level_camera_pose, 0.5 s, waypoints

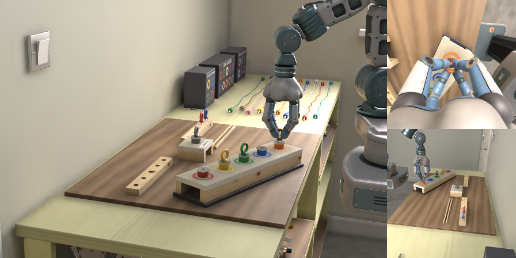R 260 494 1698, 0 100 0, 53 0 -85, 16, tips 0 -18 157, 15 0 159, 0 17 158, -16 0 158. Base. Camera 614, 1 28 96, 100 -3 0
R565623675500600500553500415016t500500500i500500500m500500500r500500500 B500500500

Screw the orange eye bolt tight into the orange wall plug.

R565623675500600500447500415000t500509497i485500492m500488493r515500493
